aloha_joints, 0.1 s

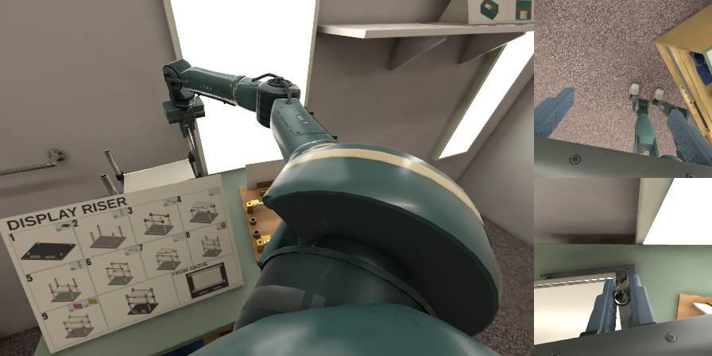R joints 95 56 -91 53 -99 76 28, 597 -552 247, 30 -17 -94, -51 -86 0, 16. L joints 119 68 -107 107 -77 97 -142, 415 339 300, 0 0 -100, 0 -100 0, 110. Torso joints 481. Base. Head -64 38. Camera 67 -78 571, 34 -71 -62, -90 -44 0
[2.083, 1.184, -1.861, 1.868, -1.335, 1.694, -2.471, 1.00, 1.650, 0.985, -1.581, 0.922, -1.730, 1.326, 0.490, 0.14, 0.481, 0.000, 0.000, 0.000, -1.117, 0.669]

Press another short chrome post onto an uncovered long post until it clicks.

[2.084, 1.185, -1.861, 1.869, -1.335, 1.695, -2.470, 1.00, 1.634, 0.944, -1.579, 0.860, -1.725, 1.307, 0.471, 0.00, 0.481, 0.000, 0.000, 0.000, -1.117, 0.669]
